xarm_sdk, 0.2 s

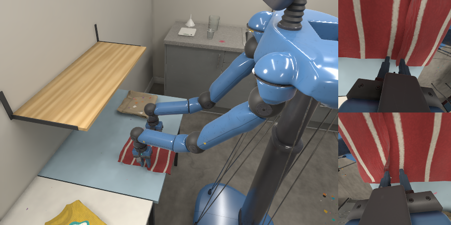R 541 -119 796, -16 0 -99, 99 0 -16, 27. L 551 90 795, -15 0 -99, -99 0 15, 28. Base. Camera 270 907 1851, 15 -77 -62, -98 -21 2
right.set_servo_cartesian([541.0, -118.7, 795.9, -170.9, -0.2, 89.8])
right.set_gripper_position(247)
left.set_servo_cartesian([551.0, 90.1, 795.4, 171.3, 0.1, -90.2])
left.set_gripper_position(255)
base.move(0.0, 0.0, 0.0)

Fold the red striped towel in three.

right.set_servo_cartesian([557.8, -118.3, 796.6, -173.8, -0.1, 89.8])
right.set_gripper_position(274)
left.set_servo_cartesian([563.6, 89.6, 796.2, 174.4, 0.4, -90.2])
